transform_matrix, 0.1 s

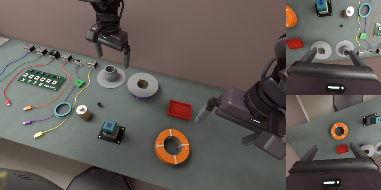R 423 -289 335, 0 0 -100, 0 100 0, 110. L 543 121 282, 0 0 -100, 0 100 0, 110. Base. Camera 220 -140 643, 53 19 -83, 45 -89 8
right matrix: -1.000 0.000 -0.002 0.423 0.000 1.000 0.003 -0.289 0.002 0.003 -1.000 0.335; gripper: 0.110
left matrix: -1.000 0.000 -0.001 0.543 0.000 1.000 0.001 0.121 0.001 0.001 -1.000 0.282; gripper: 0.110
base: 0.000 0.000 0.000

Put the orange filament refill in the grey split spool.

right matrix: -0.998 -0.052 -0.025 0.414 -0.052 0.998 0.019 -0.296 0.024 0.021 -0.999 0.327; gripper: 0.070
left matrix: -0.998 0.061 -0.002 0.544 0.061 0.998 0.002 0.120 0.002 0.002 -1.000 0.278; gripper: 0.070
